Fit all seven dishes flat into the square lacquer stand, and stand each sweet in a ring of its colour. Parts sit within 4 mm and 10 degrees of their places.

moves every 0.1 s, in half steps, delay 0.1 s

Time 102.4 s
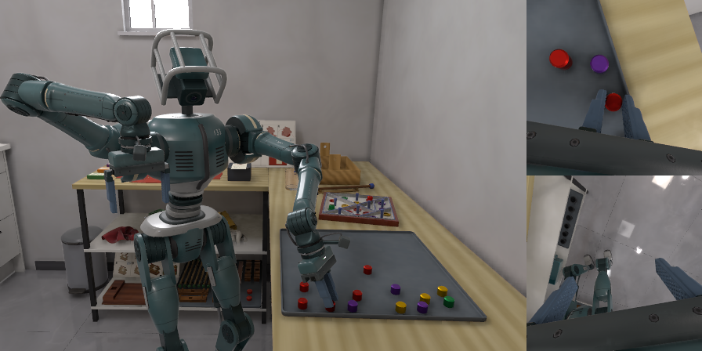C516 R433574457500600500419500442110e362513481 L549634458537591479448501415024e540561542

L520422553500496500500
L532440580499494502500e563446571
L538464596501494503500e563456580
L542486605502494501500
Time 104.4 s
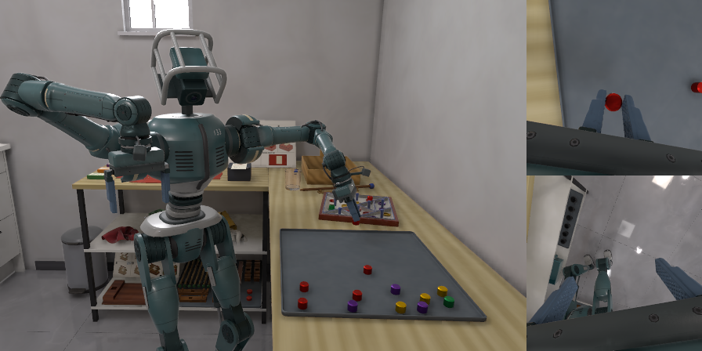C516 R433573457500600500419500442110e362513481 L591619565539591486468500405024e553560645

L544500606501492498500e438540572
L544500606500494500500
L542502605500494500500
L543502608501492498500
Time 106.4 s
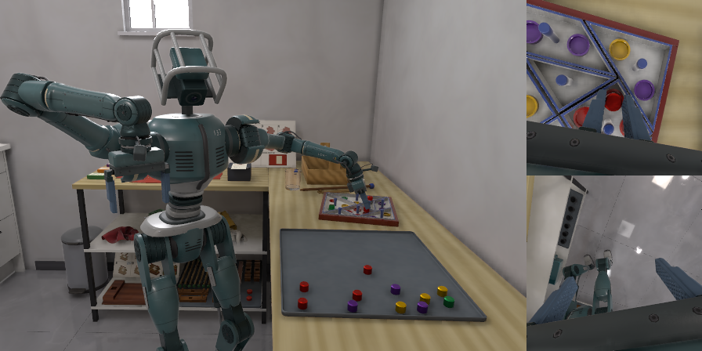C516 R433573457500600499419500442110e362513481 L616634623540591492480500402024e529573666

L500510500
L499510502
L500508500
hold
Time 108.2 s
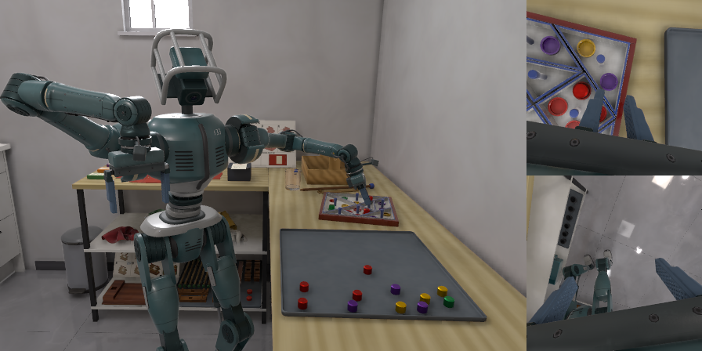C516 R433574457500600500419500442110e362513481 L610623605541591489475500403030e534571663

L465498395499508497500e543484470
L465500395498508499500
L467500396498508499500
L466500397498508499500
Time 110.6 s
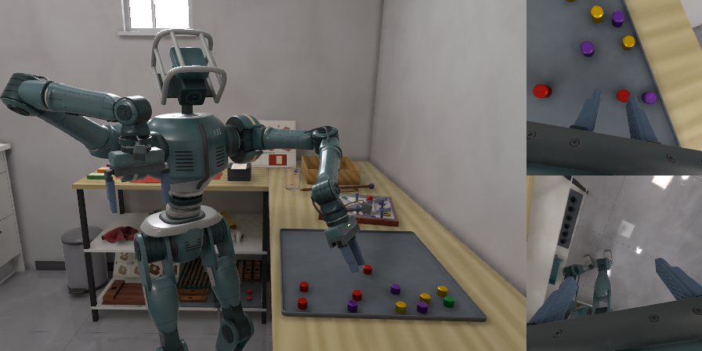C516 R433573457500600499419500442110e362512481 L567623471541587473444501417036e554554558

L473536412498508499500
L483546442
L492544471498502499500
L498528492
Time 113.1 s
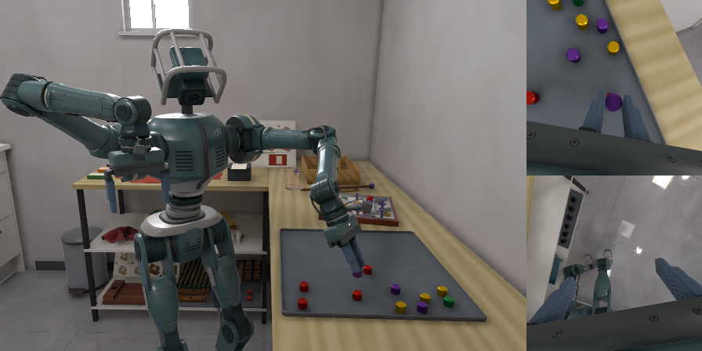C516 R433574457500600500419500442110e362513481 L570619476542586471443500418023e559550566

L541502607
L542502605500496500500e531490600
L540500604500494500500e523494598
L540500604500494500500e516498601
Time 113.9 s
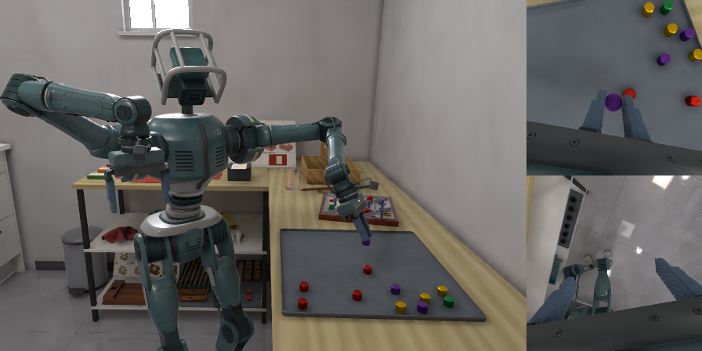C516 R433574457500600500419500442110e362513481 L589619524543586475450500413023e567551610

L540500604500494500500
L542500605500494500500
L543500603
L543500603500496500500
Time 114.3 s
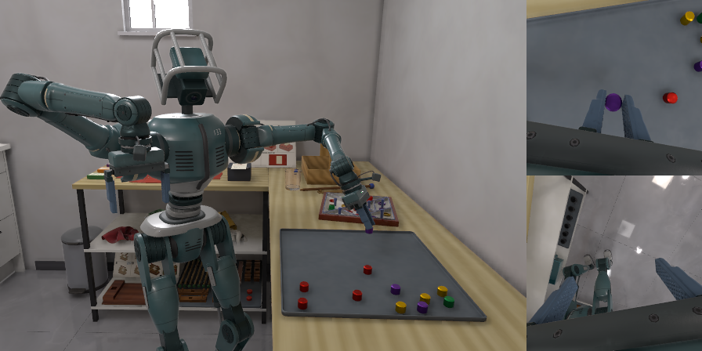C516 R433574457500600500419500442110e362513481 L596619543544587476453500412023e561556632

L540500604500494500500
L540500604501494498500
L540500604501494498500e448534566
L543500603500494500500
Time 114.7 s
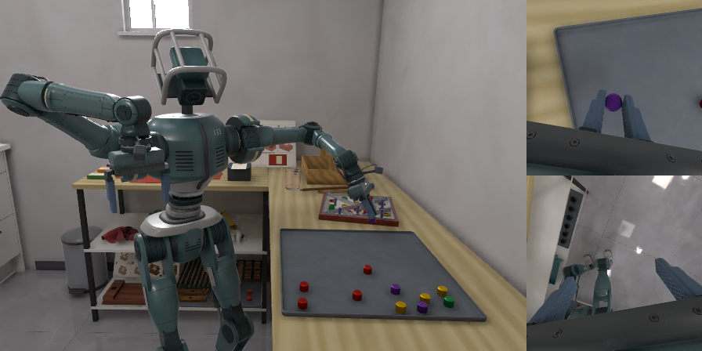C516 R433574457500600500419500442110e362513481 L605619566545586478456500410023e551562649

L543500603500494500500
L542500605500494500500
L542500605500494500500
L542500605503494499500e462520530
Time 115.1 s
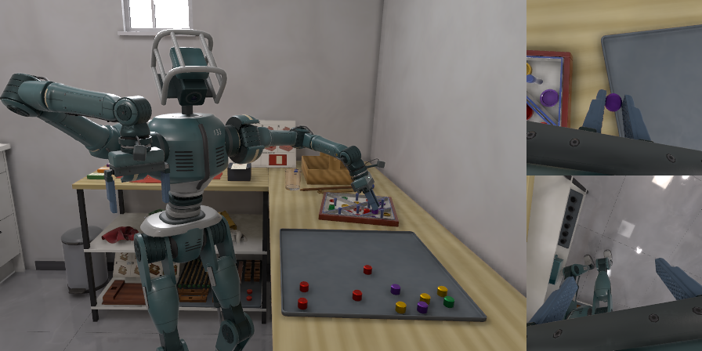C516 R433573457500600500419500442110e362513481 L613619588545587479460499408023e540567659

L542500605503494499500e465520525
L542500605500494500500e471514519
L541502607500494500500e476510515
L542500605501494498500e485510509
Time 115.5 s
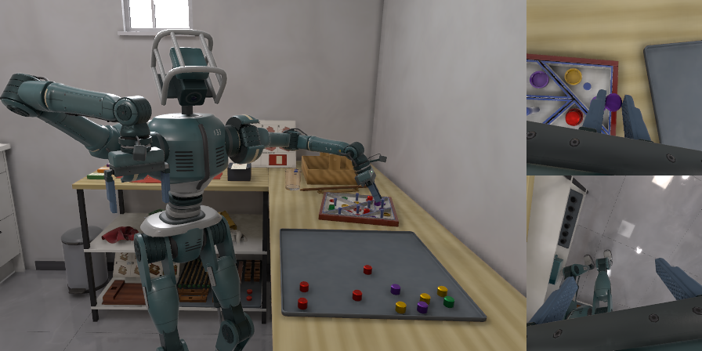C516 R433573457500600499419500442110e362513481 L622619610546587481463499407023e534570663

L542500605501494498500e492506505
L542500605500494500500e500502500
L542502605500494500500e505502496
L541508602503494499500e514502490
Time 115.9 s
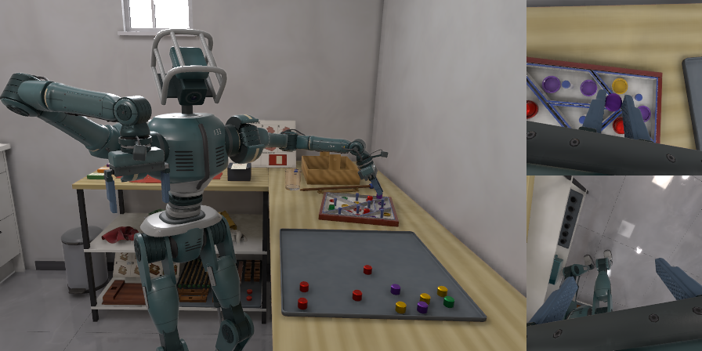C516 R433574457500600499419500442110e362513481 L631619633546587482467498406023e533572664

L539524599e521500485
L534540591503496499500e525504480
L524548563e522506481
L513546532
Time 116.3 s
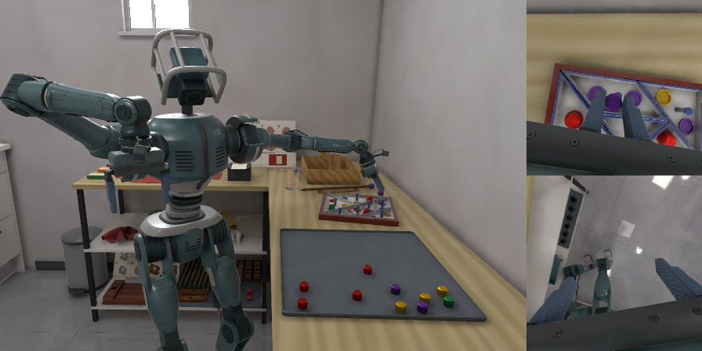C516 R433573457500600499419500442110e362513481 L639625653547587484470499405023e538572660

L505530510500498500500
L501512503500498500500
hold
L498500499
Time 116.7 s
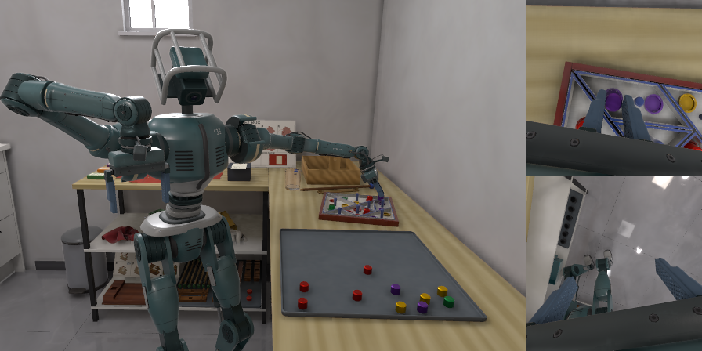C516 R433574457500600499419500442110e362513481 L640631655547587485471499404023e539573659

hold
L505508496
L509514496
L509512496
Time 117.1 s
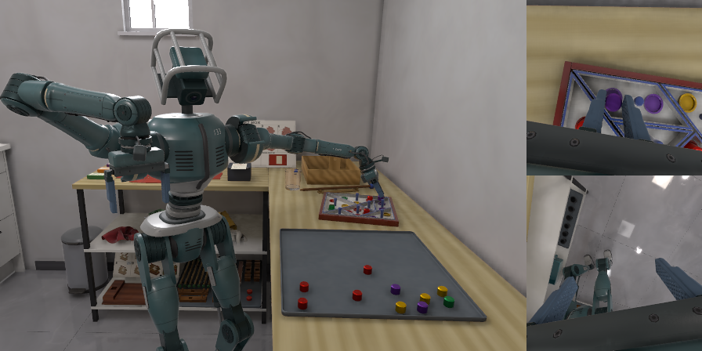C516 R433574457500600499419500442110e362513481 L640632654547587485471499404023e540573658

L507510497
L501510498
L500510500
L500510500
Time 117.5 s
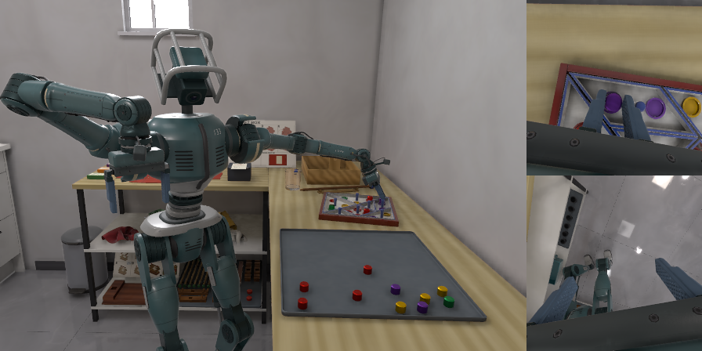C516 R433574457500600499419500442110e362513481 L641634654547587485471499404023e541573657

L501508498
hold
hold
hold
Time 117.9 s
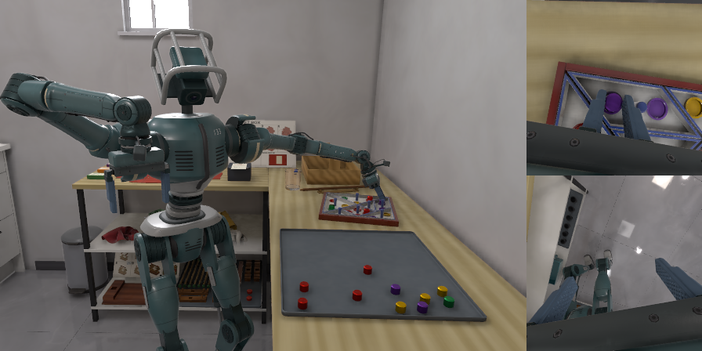C516 R433574457500600499419500442110e362513481 L641635654547587485471499404023e542573656

L499502502500500500510
L499502502500500500505
hold
hold
L501486498
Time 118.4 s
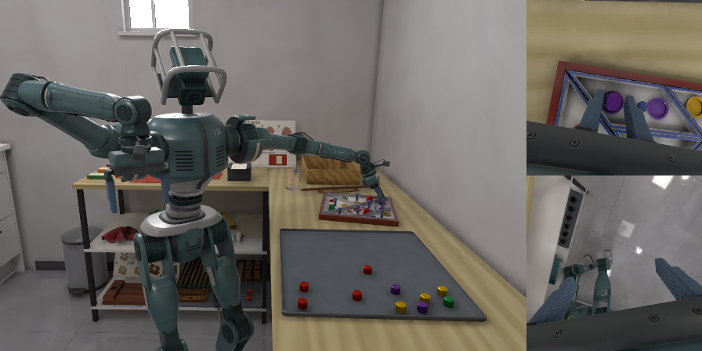C516 R433573457500600499419500442110e362513481 L641636654547587485471499404028e542573656

L499464497
L494446480500502500500
L486438451e481494519
L481448422500504500500
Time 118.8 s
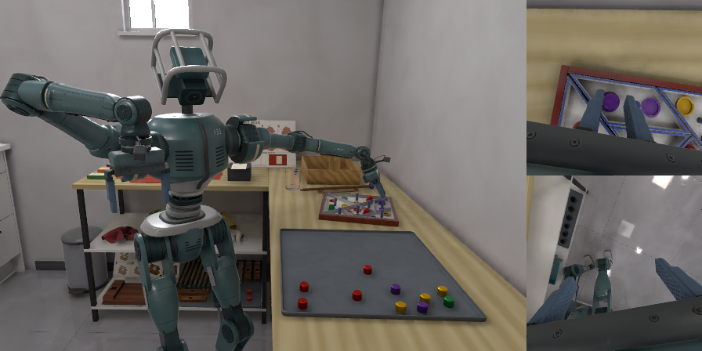C516 R433573457500600499419500442110e362513481 L640627651547587484470499405028e539571659

L478470405500506500500
L474490396500506500507
L474498393500506500500e500498500
L472500392497506501500
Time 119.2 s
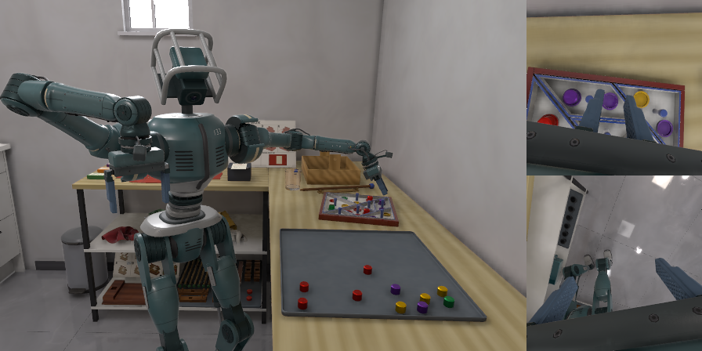C516 R433574457500600499419500442110e362513481 L635622628547587484466500406035e538570661

L472500392497508501500
L471500393500508500500
L472500392500506500500
L472500395499506502500e531486474
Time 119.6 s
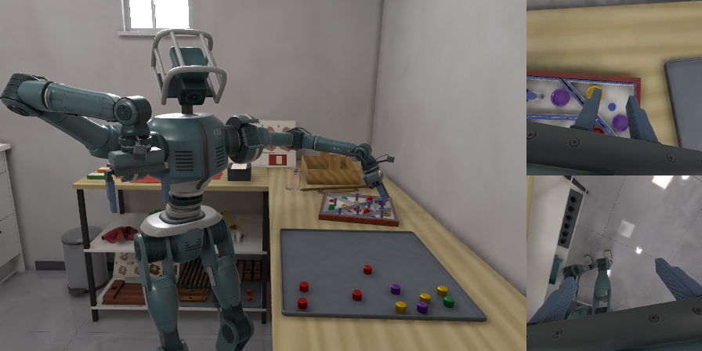C516 R433573457500600499419500442110e362513481 L629622608546587481462500407035e542567658

L472500395499506502500e534486469
L472500395500506500500e538482463
L474500393500506500500e539478458
L472500395500506500500
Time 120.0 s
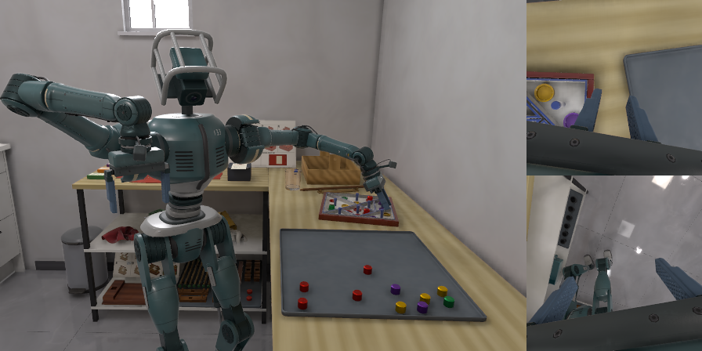C516 R433573457500600499419500442110e362513481 L623622583545587480458500409035e549563650

L472498395500506500500
L472500395499508502500
L474500393499508502500
L472500395500506500500
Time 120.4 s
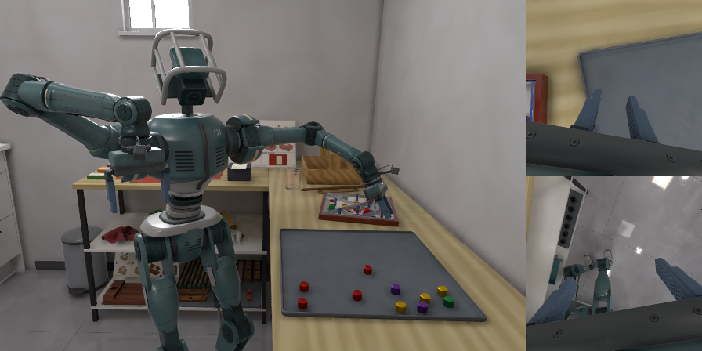C516 R433573457500600499419500442110e362513481 L618621563544587478454500411035e558557637

L472500395500506500500
L472500395500506500500e529472417
L472498395498506499500e526474412
L472498395498506499500e519478410
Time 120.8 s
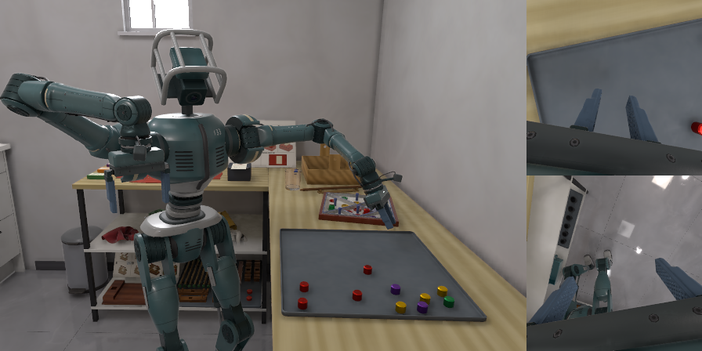C516 R433573457500600499419500442110e362513481 L612621540543587476451501413035e565552619

L474500396500506500500
L472500395500506500500
L472500395500506500500
L474500396500506500500
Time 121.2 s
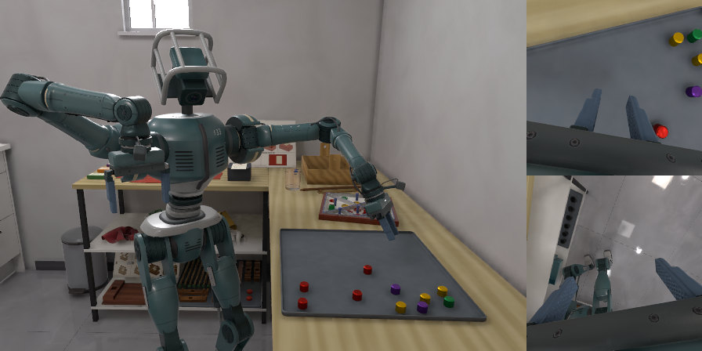C516 R433574457500600499419500442110e362513481 L607621518543587474447501415035e567550599

L475498394500506500500
L472500395500506500500
L472502395500506500500
L475516401498506499500e470512405
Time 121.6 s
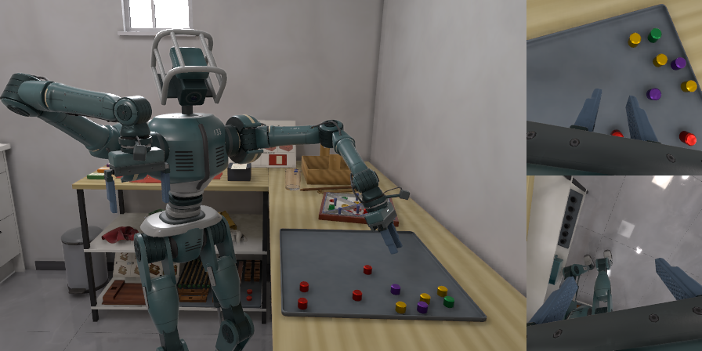C516 R433573457500600499419500442110e362513481 L600621492541587473443501418035e564551578

L477538409498506499500e467528407
L484552433
L491552466500502500500
L499540490
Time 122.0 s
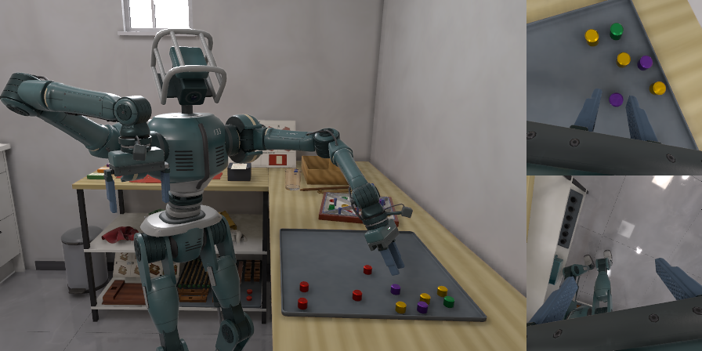C516 R433574457500600499419500442110e362512481 L596629478540587471441501419035e557558563

L501518498
L500504500
hold
hold
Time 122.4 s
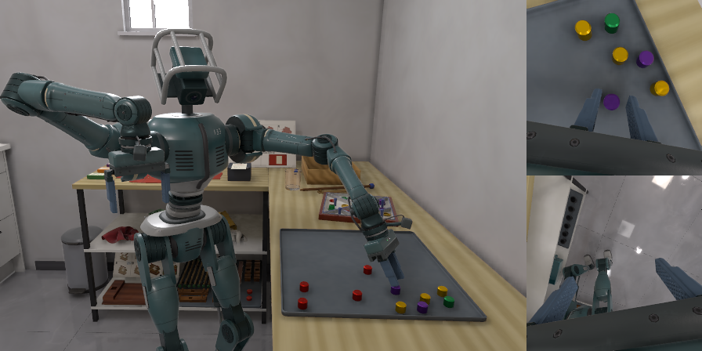C516 R433574457500600499419500442110e362512481 L596633477540587471441501419035e557560562

L500504500500500500497
L500510500500500500496
L500516500
L502516501500500500497
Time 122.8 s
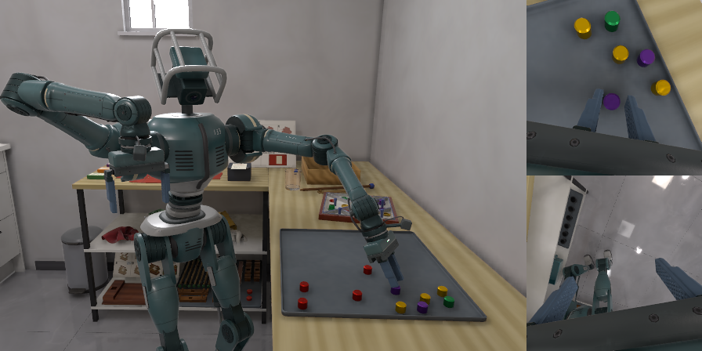C516 R433574457500600499419500442110e362512481 L596635477540587471441501419031e557561562

L500512500
L500508500500500500497
hold
L500502500500500500497
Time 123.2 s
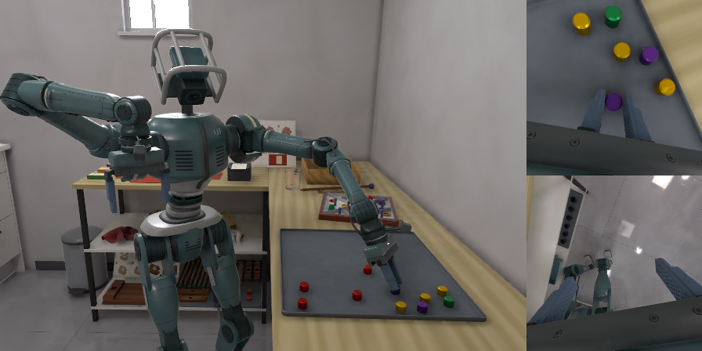C516 R433574457500600499419500442110e362512481 L596637478540587471441501419025e556562561

hold
hold
L501476503
L502450508
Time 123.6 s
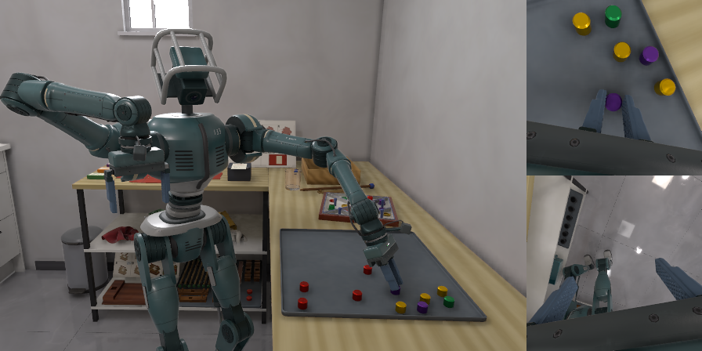C516 R433574457500600500419500442110e362513481 L596636478540587471441501420023e557561562

L508426529
L513424554
L522440581500498500500
L525464599500496500500
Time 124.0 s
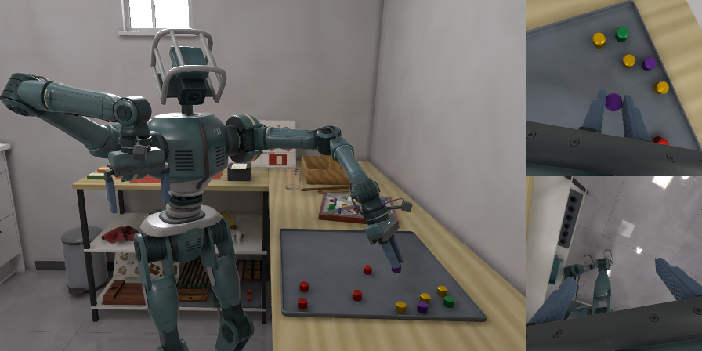C516 R433574457500600500419500442110e362512481 L600620491541587471441501419023e563552575

L526486607499496502500e524478603
L527496610499496502500
L525500609
L527500610502496501500
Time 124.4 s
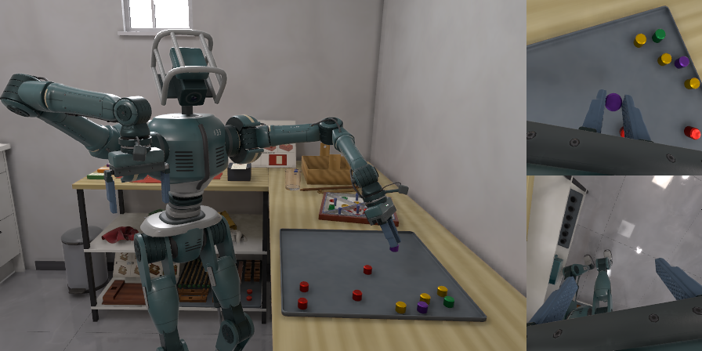C516 R433573457500600500419500442110e362513481 L605619514541587471443500418023e567549597

L527502610
L527502610500496500500
L527500610
L525500609500496500500
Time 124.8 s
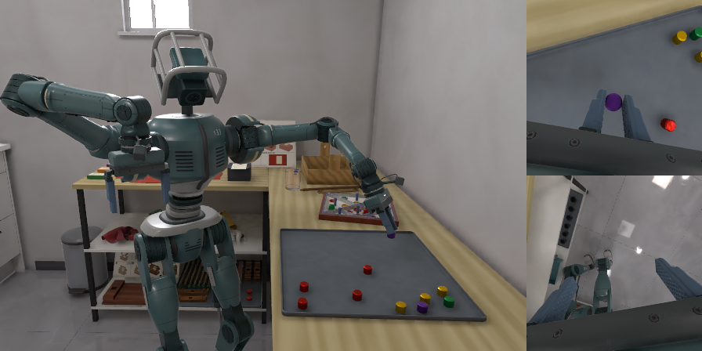C516 R433573457500600500419500442110e362513481 L610619535542587472445500416023e565552619

L528500608
L528500608500496500500
L527500610
L527502610500496500500
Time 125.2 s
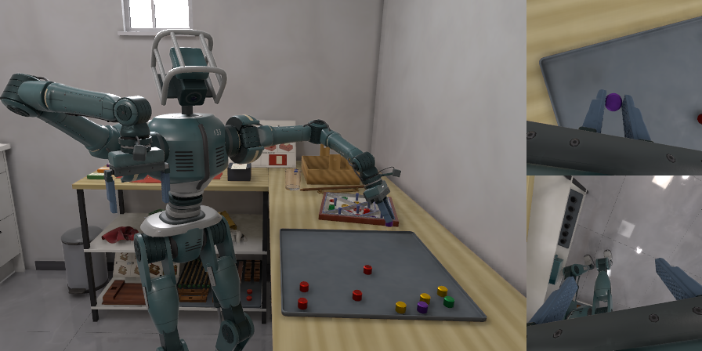C516 R433574457500600500419500442110e362513481 L616619558542587473447499415023e558558638

L529500611
L527500610502496501500
L527500610503496499500e455532552
L528502608501496498500e456534546
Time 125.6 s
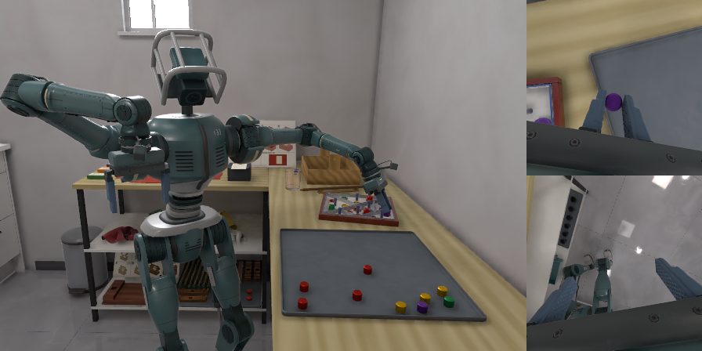C516 R433573457500600500419500442110e362513481 L622619582542587475449500414023e548564652

L530502609500496500500e458530540
L529500611500496500500
L527500610500496500500
L526502612502496501500
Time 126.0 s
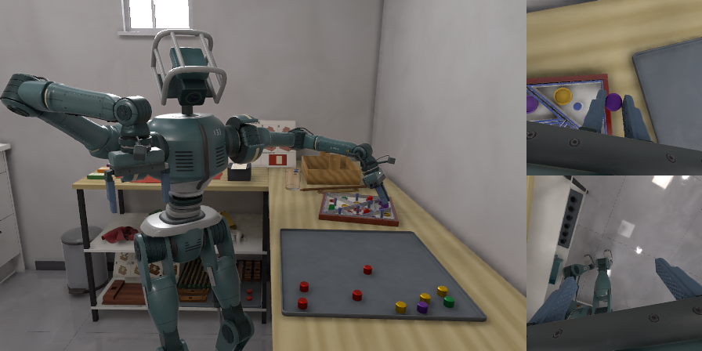C516 R433574457500600500419500442110e362513481 L627620605543587475451499413023e540569659

L529502611503496499500e476516515
L528508608501496498500e485516509
L526524604500496500500e490510505
L522540595e498510499
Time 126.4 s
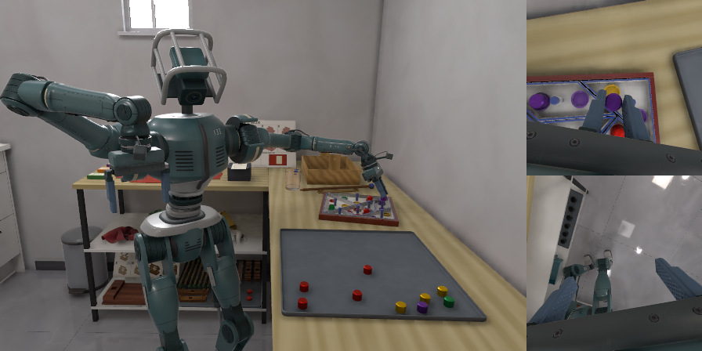C516 R433574457500600499419500442110e362513481 L634623631543587476454499411023e537571661

L516548565501498498500
L508546531501498498500
L502530511
hold
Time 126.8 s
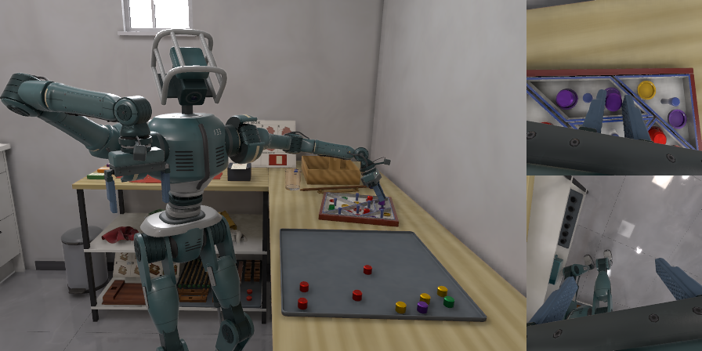C516 R433574457500600500419500442110e362513481 L635631637544587477455499411023e537573660

hold
hold
L507508497
L510514495
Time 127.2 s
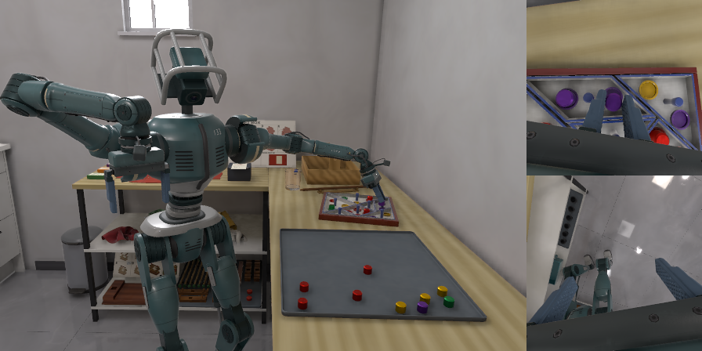C516 R433573457500600499419500442110e362513481 L635632637544587477455499411023e538573660

L509514494
L505510496
L503510499
L501510498
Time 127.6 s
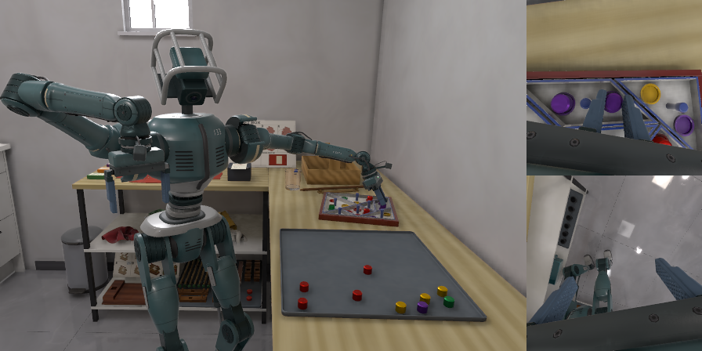C516 R433573457500600499419500442110e362513481 L637635636544587477455499411023e539573659

L501510498
L500508500
hold
hold
